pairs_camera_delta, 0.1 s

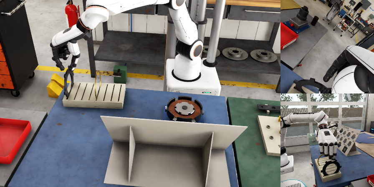R -313 -113 1276, -7 79 61, -99 -11 3, 6, tips 22 47 177, 22 86 178, 9 62 106, -14 57 94, -30 56 84. Base. Camera 850, 1 -79 -61

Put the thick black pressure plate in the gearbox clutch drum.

position x=-1 y=+13 z=+9 rotation rx=+0.1 ry=+0.1 rz=+0.1 index index_x=+0 index_y=+0 index_z=+0 middle middle_x=+0 middle_y=+0 middle_z=+0 ring ring_x=+0 ring_y=+0 ring_z=+0 little little_x=+0 little_y=+0 little_z=+0 | base forward=+0 left=+0 turn_left=+0.0
